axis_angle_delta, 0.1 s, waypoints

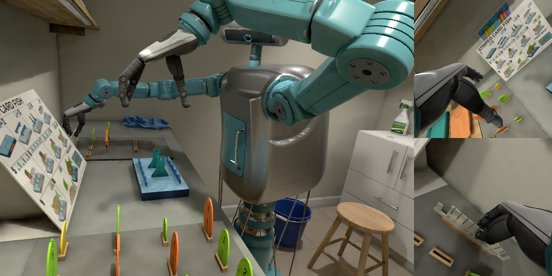R 708 -338 67, 6 0 -100, 100 -1 6, 0, tips 15 38 124, 24 53 126, 6 53 125. L 450 288 317, 0 0 -100, -100 0 0, 96, tips 15 12 123, 21 -106 124, 4 -106 125. Base. Camera 512 809 399, -30 -91 -28, -95 29 9

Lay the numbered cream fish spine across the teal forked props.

right position: -0.1 -0.1 1.0; rotation: -0.43 0.40 0.81 0.7; thumb: 0.1 0.5 -0.1; index: 0.0 -0.2 0.0; middle: 0.0 -0.2 -0.1
left position: 0.0 0.1 0.0; rotation: 0.90 -0.26 -0.35 0.3
base: 0.0 0.0 0.0
